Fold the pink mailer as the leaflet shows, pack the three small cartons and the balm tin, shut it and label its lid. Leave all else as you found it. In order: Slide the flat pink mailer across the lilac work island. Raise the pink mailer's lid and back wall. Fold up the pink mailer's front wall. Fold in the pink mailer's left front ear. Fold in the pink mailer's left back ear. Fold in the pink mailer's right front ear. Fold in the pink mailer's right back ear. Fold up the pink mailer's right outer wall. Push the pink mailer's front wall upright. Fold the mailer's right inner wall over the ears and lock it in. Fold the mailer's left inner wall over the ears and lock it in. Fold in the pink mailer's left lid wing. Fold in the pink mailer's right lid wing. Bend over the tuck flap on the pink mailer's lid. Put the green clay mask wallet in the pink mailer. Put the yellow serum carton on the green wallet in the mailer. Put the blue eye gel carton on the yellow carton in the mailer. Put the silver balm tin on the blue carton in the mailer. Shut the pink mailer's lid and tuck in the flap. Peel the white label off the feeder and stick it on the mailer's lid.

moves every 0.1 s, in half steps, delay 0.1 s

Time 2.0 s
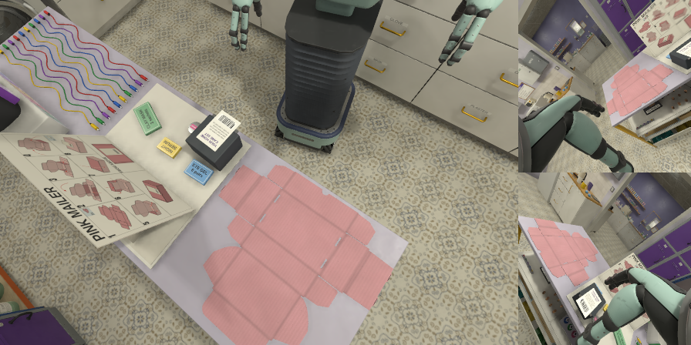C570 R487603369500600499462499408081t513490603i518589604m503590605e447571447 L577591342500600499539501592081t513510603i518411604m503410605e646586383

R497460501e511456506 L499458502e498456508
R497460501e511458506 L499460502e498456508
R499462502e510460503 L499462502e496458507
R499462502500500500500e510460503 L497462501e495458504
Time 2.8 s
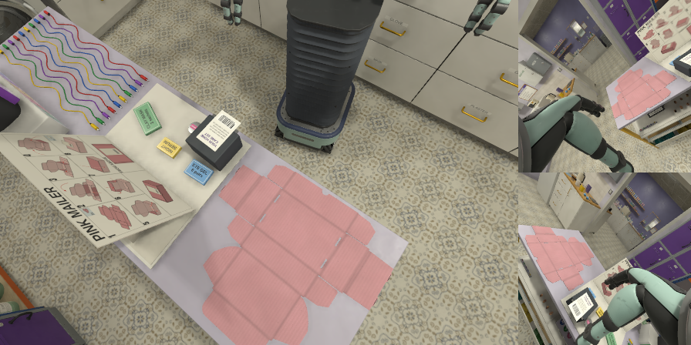C570 R487587368500600499462499408081t513490603i518589604m503590605e451552450 L576576342500600500539500592081t513510603i518411604m503410605e647567387

L497494501e496494498
hold
hold
L500492504500500500500
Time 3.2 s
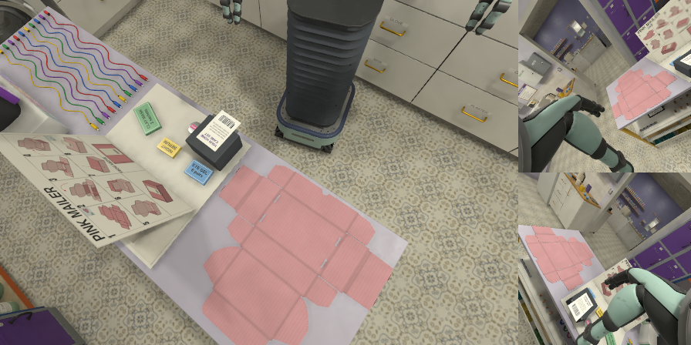C570 R487588368500600500462500408081t513490603i518589604m503590605e451551450 L576576341500600500539500592081t513510603i518411604m503410605e646566387

R500494504
hold
B503505498
B507512495
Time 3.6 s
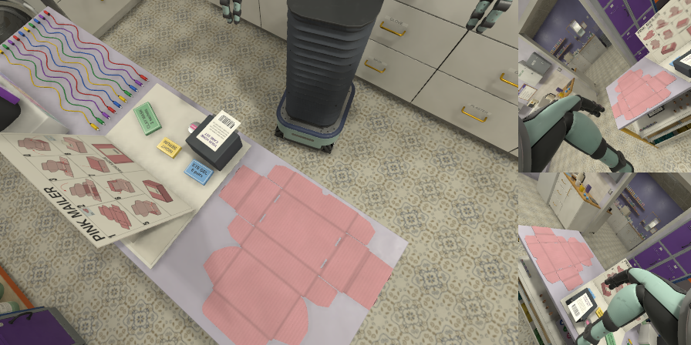C570 R487587368500600499462499408081t513490603i518589604m503590605e452551450 L576575341500600500539500592081t513510603i518411604m503410605e647566386

B512520492
B516527489
R508496493502500501500 B520534486
B524540484
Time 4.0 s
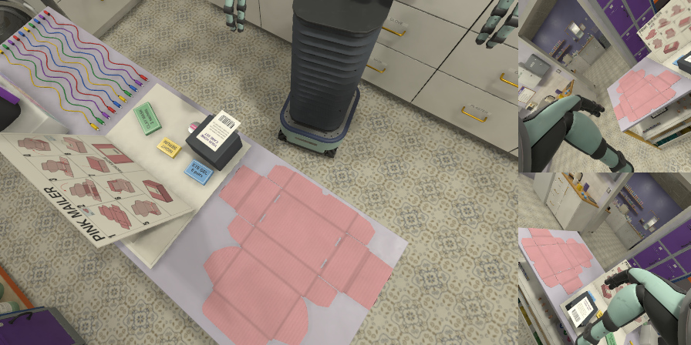C570 R491587359500600500459500409081t513490603i518589604m503590605e459551442 L579575329500600500542500591081t513510603i518411604m503410605e651566372

B528545482
R504496502 B531550480
B533554479
B534556478
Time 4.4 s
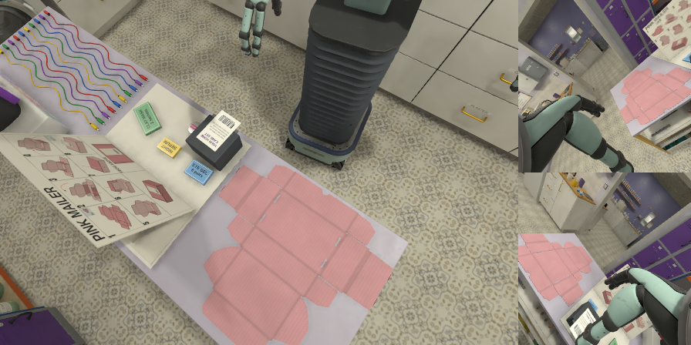C570 R498587343500600500453500412081t513490603i518589604m503590605e471551427 L585575307500600500547500588081t513510603i518411604m503410605e659566346

B535557477
B535557476
L500496504 B535557477
B534555478
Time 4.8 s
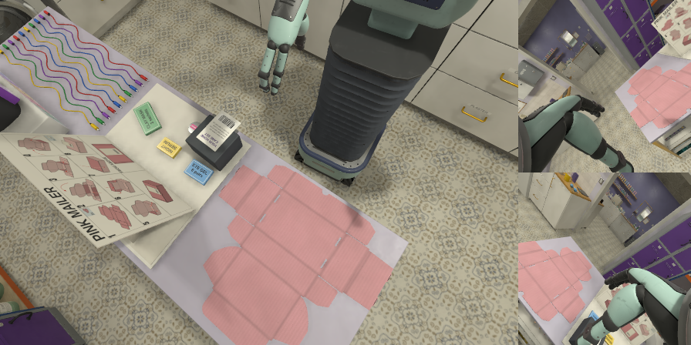C570 R506587322500600500447500415081t513490603i518589604m503590605e485551409 L590575281500600500553500585081t513510603i518411604m503410605e667566314

B532552479
B529548480
B527544482
B523538485
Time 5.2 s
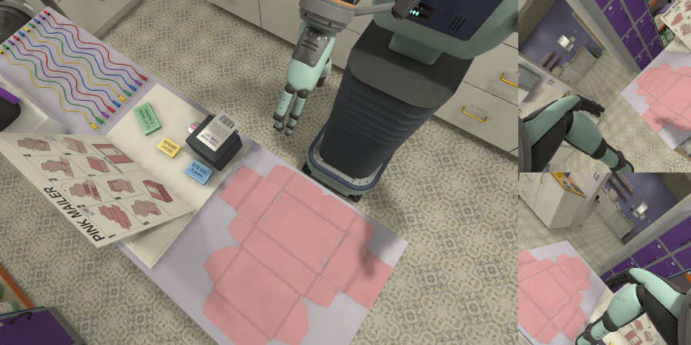C570 R511587305500600500442500419081t513490603i518589604m503590605e495551394 L592576258500600500559500581081t513510603i518411604m503410605e671566287

B519531488
B515524490
B510517493
B505509496
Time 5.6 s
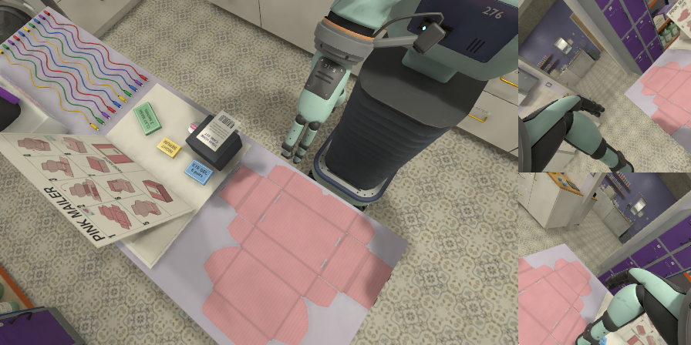C570 R513587295500600500439500421081t513490603i518589604m503590605e500551385 L593576246500600500561500579081t513510603i518411604m503410605e672566273

hold
hold
hold
hold
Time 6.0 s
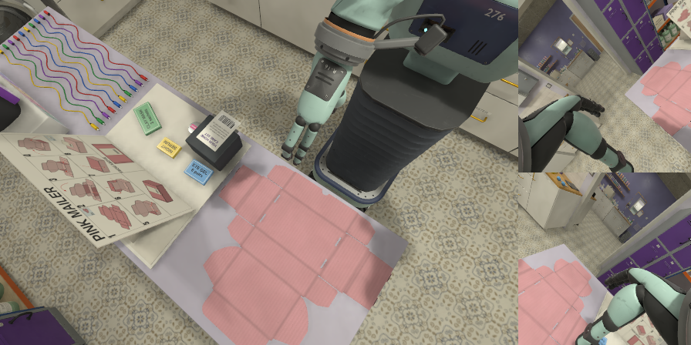C570 R513587296500600500439500421081t513490603i518589604m503590605e500551384 L592575247500600500561500579081t513510603i518411604m503410605e672566272

hold
hold
hold
hold
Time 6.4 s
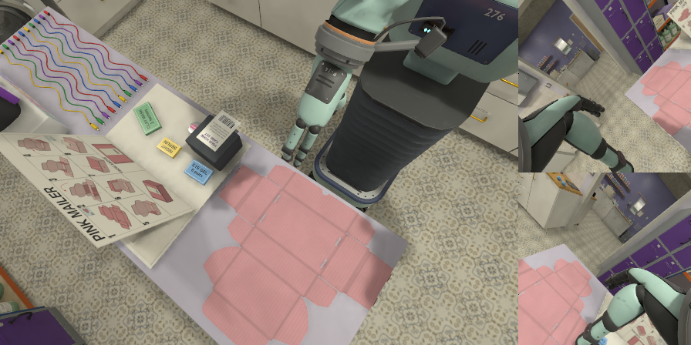C570 R513587295500600500439500421081t513490603i518589604m503590605e501551384 L593576246500600500561500579081t513510603i518411604m503410605e672566272

hold
L475540500501500498500
L454588493
L446604491503500499500
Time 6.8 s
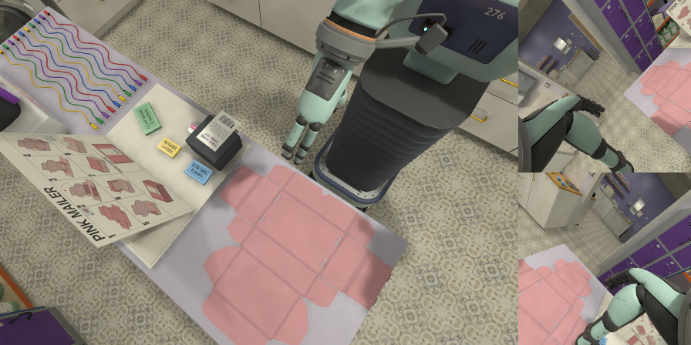C570 R513587296500600500439500421081t513490603i518589604m503590605e501551384 L588585246501600501561499579081t513510603i518411604m503410605e670570270

L444602490503500499500
L445600493501500498500
L447598497501500498500
L447598497503500499500
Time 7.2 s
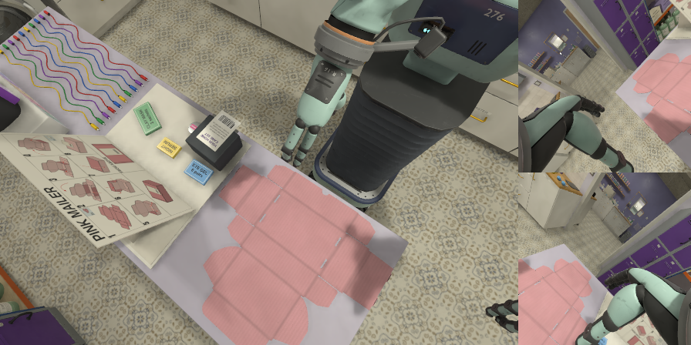C570 R513587295500600500439500421081t513490603i518589604m503590605e501551384 L575608243503600503561496579081t513510603i518411604m503410605e662579265

L446600494503500499500
L447600492501500498500
L446600491501500498500
L446600491503500499500
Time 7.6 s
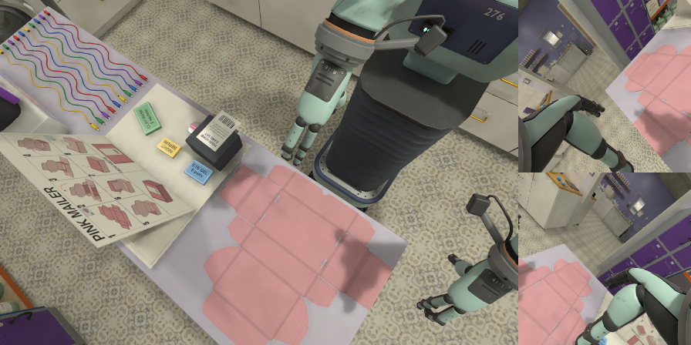C570 R513587295500600500439500421081t513490603i518589604m503590605e501551384 L563631241504600505561493579081t513510603i518411604m503410605e650591262

R501498503 L447602492
L447600492501500498500
L447600492
L447600492500500500500
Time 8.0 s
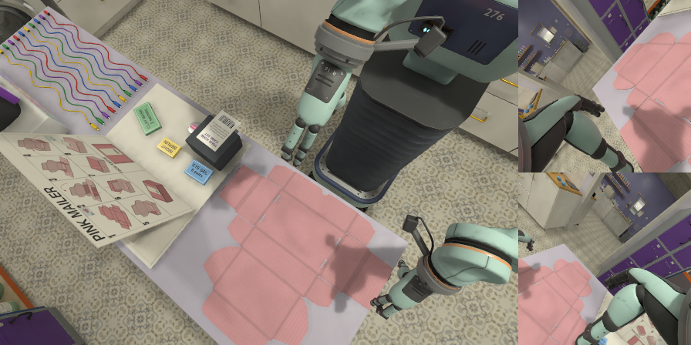C570 R513587295500600500439500421081t513490603i518589604m503590605e501551384 L551655239506600507561490579081t513510603i518411604m503410605e637604263

L451592494500500500500
L471554496500500500500
L491514500
hold
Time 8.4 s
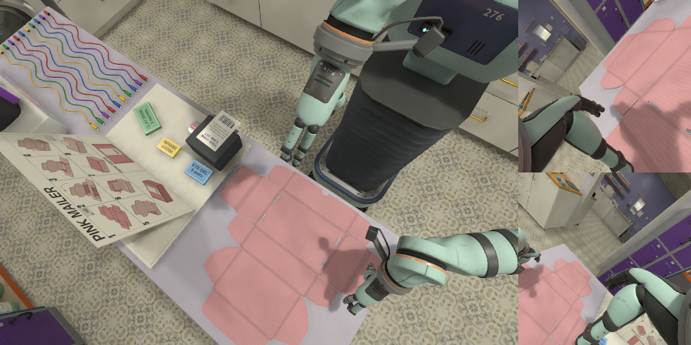C570 R513587295500600500439500421081t513490603i518589604m503590605e501551384 L544668238507599508561489578081t513510603i518411604m503410605e629612266

hold
hold
hold
L502496501
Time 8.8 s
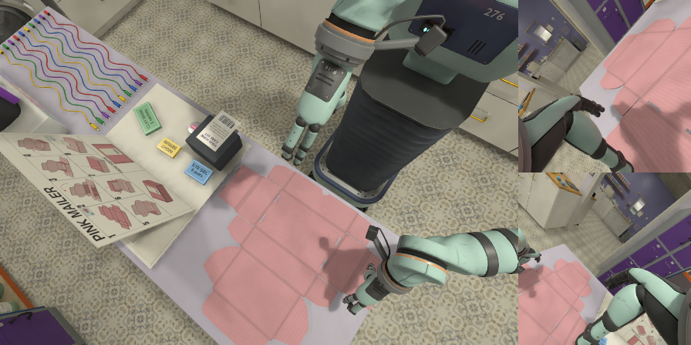C570 R513587296500600500439500421081t513490603i518589604m503590605e501551384 L544668238506599508561490578081t513510603i518411604m503410605e629612266

L502494501
hold
hold
hold
hold
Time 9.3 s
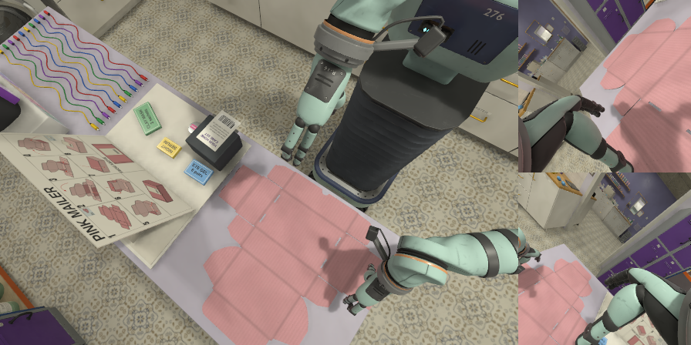C570 R513587296500600500439500421081t513490603i518589604m503590605e501551384 L544668238506599508561490578081t513510603i518411604m503410605e629612266

R504500497498502495500 L501496503
R509504491495504484500e497508494
R514508482489506474500e494512494
R520510475484510462500e489518494
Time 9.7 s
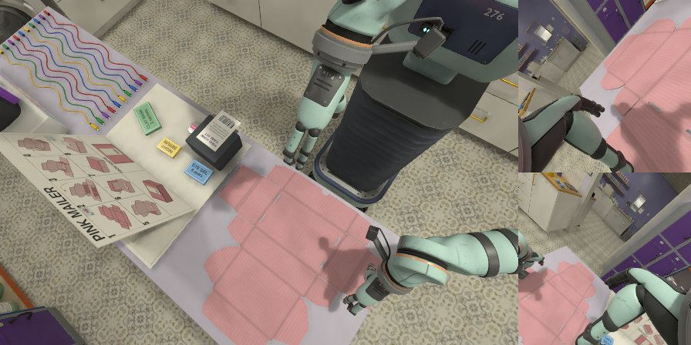C570 R515589293512599496437504423081t513490603i518589604m503590605e500552384 L544668238506599508561490578081t513510603i518411604m503410605e629612266

R525508466480514448500e488522493
R527502458478520436500e486526492
R531496451475526423500e483534489
R546482443472526412500e484538487
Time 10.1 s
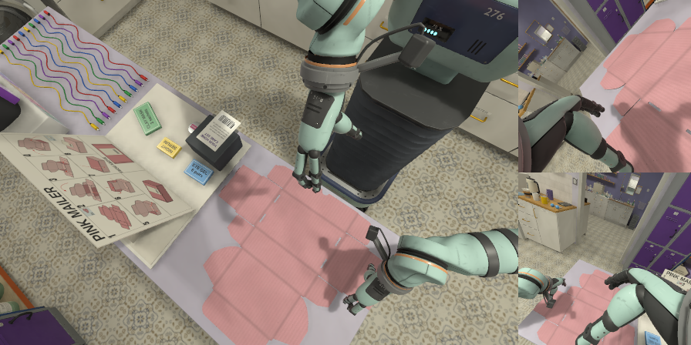C570 R523589283554581476432524430081t513490603i518589604m503590605e497557382 L544668238506599508561490579081t513510603i518411604m503410605e629612266

R563464441469522402500e484544483
R570444442470522391500e484550478
R557426444472526378500e485554476
R526414448476530367500e486560475
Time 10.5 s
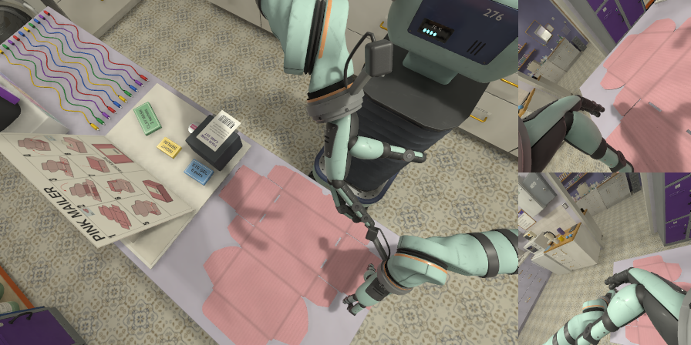C570 R537576268587511451455558433081t513490603i518589604m503590605e494567378 L544668238506599508561490579081t513510603i518411604m503410605e629612266

R482412452480534358500e486568475
R434424458487540350500
R392452465491542343500
R357494476494546338500
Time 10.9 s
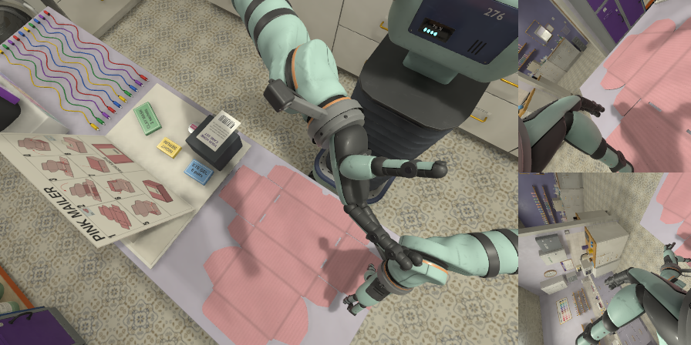C570 R522558258530431435514571431081t513490603i518589604m503590605e491581374 L544668238506599508561490578081t513510603i518411604m503410605e629612266

R336542489498550338500
R333592506501554344500
R346636525503558350500e500578491
R373670543507562359500e503572495
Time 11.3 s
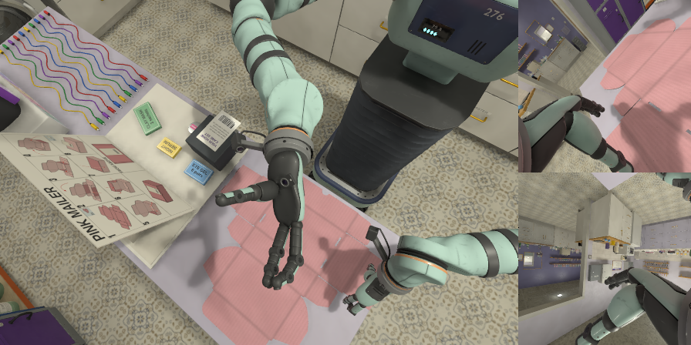C570 R482578258427460445547530417081t513490603i518589604m503590605e490597373 L544668238506599508561490579081t513510603i518411604m503410605e629612266

R402694561511564365500e505572498
R431706574506564365500e506570506
R452698577495564368500e505564512
R470676573488562378500e504558518
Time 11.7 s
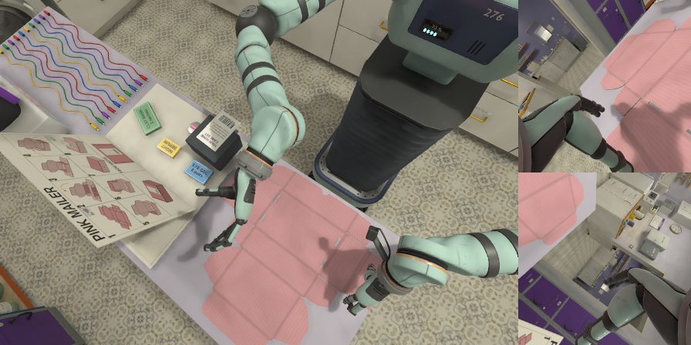C570 R465625274415551486514497401081t513490603i518589604m503590605e490613375 L544668238506599508561490578081t513510603i518411604m503410605e629612266

R485648567487562393500e503550520
R497624562488560408500e504542518
R505602555490556420500e504538518
R509580548494552435500e505530516
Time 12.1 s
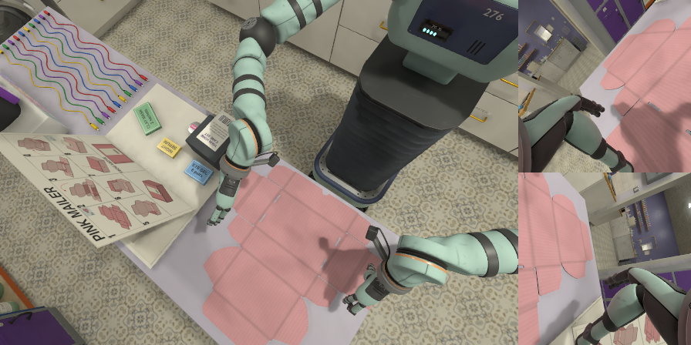C570 R465656289470595507465495407081t513490603i518589604m503590605e491623381 L544668238506599508561490578081t513510603i518411604m503410605e629612266

R511564540496544448500
R511544531497534460500
R508530523499524472500
R504516514501514485500
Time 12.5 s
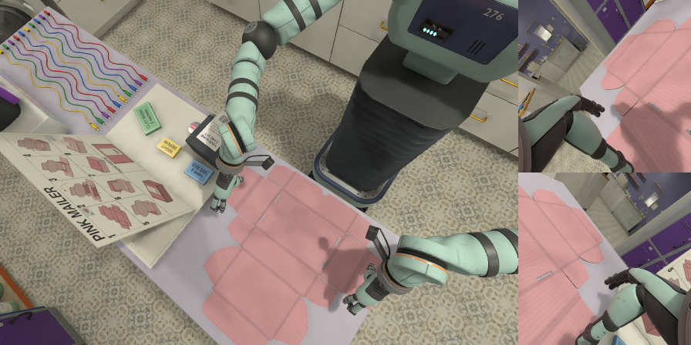C570 R467668296504600508441509420081t513490603i518589604m503590605e491628384 L544668238506599508561490579081t513510603i518411604m503410605e629612266

hold
R504496502500502500500
R504496502
hold
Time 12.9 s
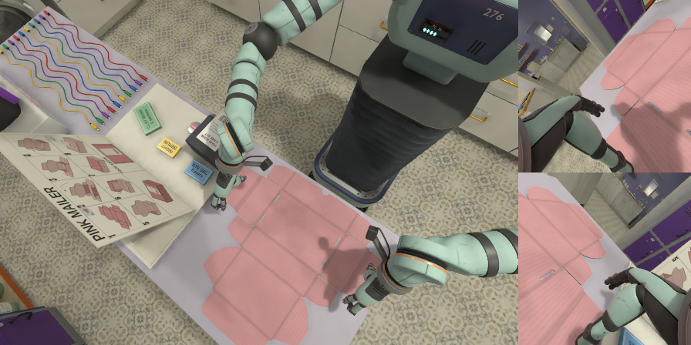C570 R468669296507599508439511422081t513490603i518589604m503590605e491628384 L544668238506599508561490578081t513510603i518411604m503410605e629612266

hold
hold
R502494501
R504492502
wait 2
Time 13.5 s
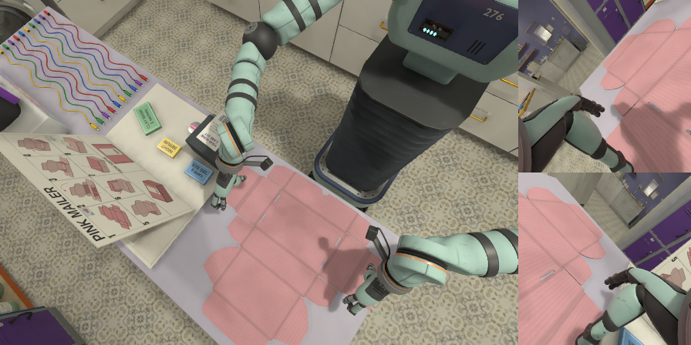C570 R468668296506599508439511422081t513490603i518589604m503590605e491628385 L544668238506599508561490578081t513510603i518411604m503410605e629612266

R503516504 L502516501
R501534503 L501536503
R501542503 L501542503
R503542504 L501540503
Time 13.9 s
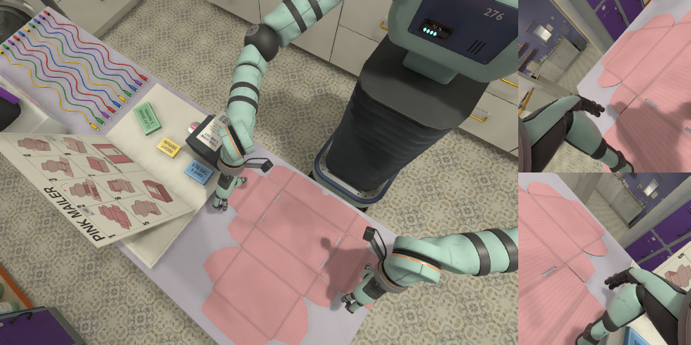C570 R468675296506599509439511422081t513490603i518589604m503590605e493631385 L544674238507599508561490579081t513510603i518411604m503410605e628616267

R503534504 L503534504
R505526507 L506526506
R511512513 L511514513
R518500521 L518502521
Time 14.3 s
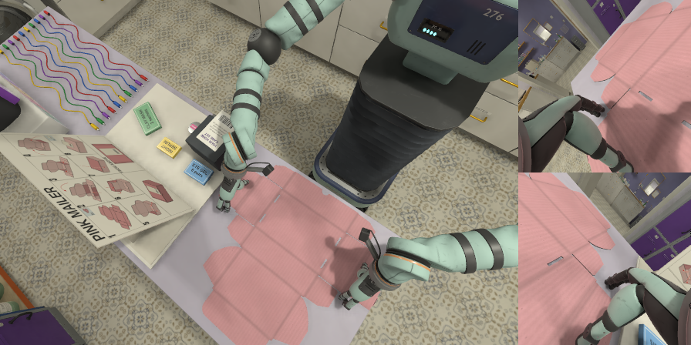C570 R469681298506599508439511422081t513490603i518589604m503590605e494634386 L545681239506599508561490579081t513510603i518411604m503410605e629619268

R525498525 L526496523
R532496524 L534496525e530494491
R542496527 L542496527
R551496532 L549496531
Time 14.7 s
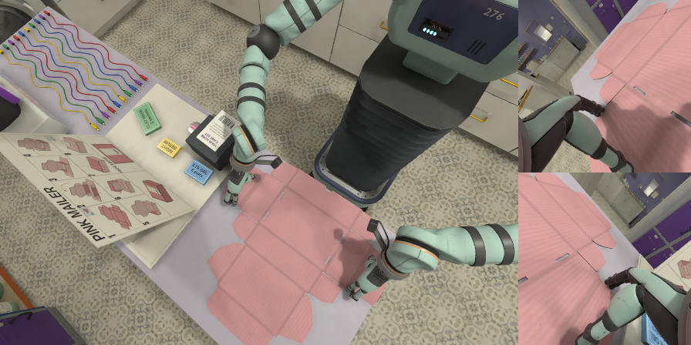C570 R476681303506599508439510422081t513490603i518589604m503590605e493636393 L552681244506600507561490579081t513510603i518411604m503410605e637618266

R556498535 L555498534
R555498536 L556498535
R554498535e496506529 L554498535
R553498533m500499500 L550498534
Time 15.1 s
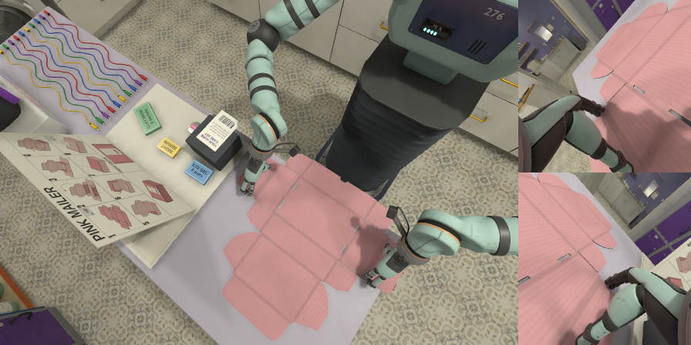C570 R488681311506600508439510422081t513490603i518589604m503590605e492638400 L564681252506600507561491579081t513510603i518411604m504410605e649617264

R544498528 L544498528
R535498523499500497500 L533498522
R519498515 L520498513
R506498506
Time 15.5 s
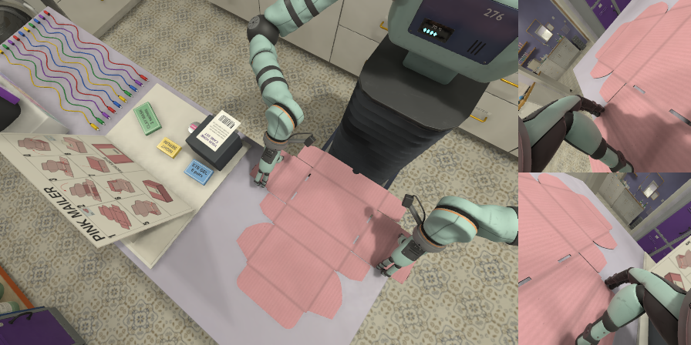C570 R495681316506600507439510422081t513490603i518589604m503590605e492640404 L571681257506600508561490579081t513510603i518411604m503410605e655617264

Lm500501500
L499498502
Rm500499501
hold
Lm500501501e498508504
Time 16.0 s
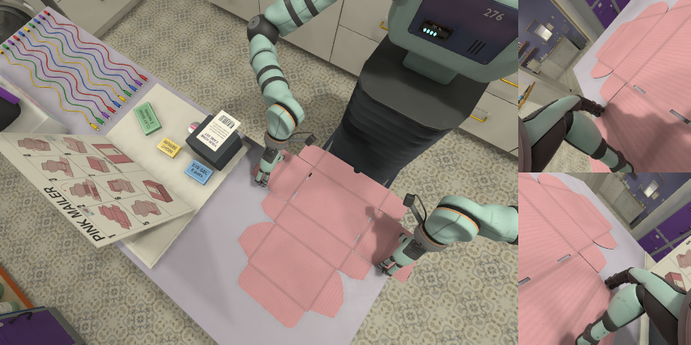C570 R495681316507600508439510422081t513490603i518589604m503590605e492640404 L571681257506600508561490579081t513510603i518411604m503410605e655617264

Le504532509
Le508554518
Le508564523
Le505564525
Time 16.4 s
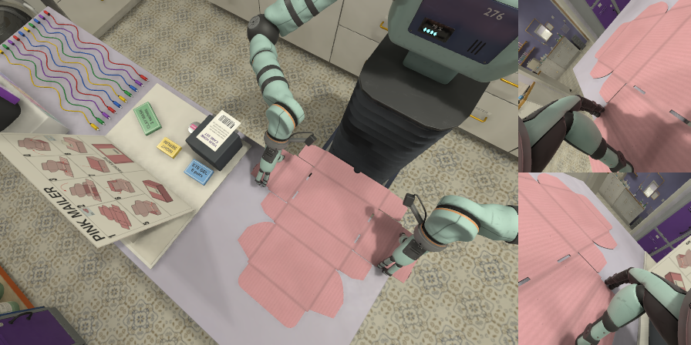C570 R495681316506600507439510422081t513490603i518589604m503590606e493639404 L571680257506599508561490578081t513510603i518411604m503410606e657626268

Le500550521
Rm501499500
Lm501501500
hold
